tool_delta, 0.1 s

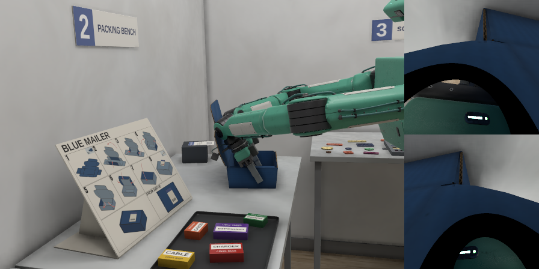R 207 425 1575, 43 90 -6, 14 0 99, 9. L 176 414 1337, 48 87 -8, 15 1 99, 9. Base. Camera 449, -1 19 98, 100 4 0

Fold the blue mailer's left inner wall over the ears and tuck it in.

R501500510500492499491 L512501523499499501498 B500500500
